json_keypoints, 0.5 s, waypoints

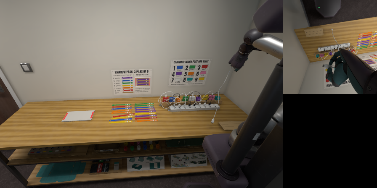R 452 -110 540, 73 -56 -39, -17 40 -90, 2, tips 16 34 106, 19 57 109, 6 45 62, -10 42 56, -22 42 51. Base. Camera -380 531 823, 85 0 -52, 0 -100 0
{"arm": {"points": [364.0, -42.4, 587.1, 453.4, -114.3, 550.1, 449.6, -105.5, 530.4], "thumb": [16.3, 34.3, 106.3], "index": [18.9, 57.5, 108.8], "middle": [6.2, 44.8, 62.3], "ring": [-10.1, 42.5, 56.0], "little": [-21.9, 41.8, 51.0]}, "base": [0.0, 0.0, 0.000]}

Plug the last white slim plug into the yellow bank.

{"arm": {"points": [367.3, -42.6, 586.7, 453.5, -118.1, 549.5, 450.6, -109.9, 531.5], "thumb": [19.3, 53.6, 94.3], "index": [22.4, 38.2, 95.2], "ring": [-9.7, 41.2, 57.1], "little": [-21.5, 41.8, 50.9]}, "base": [0.1, 0.1, 0.000]}
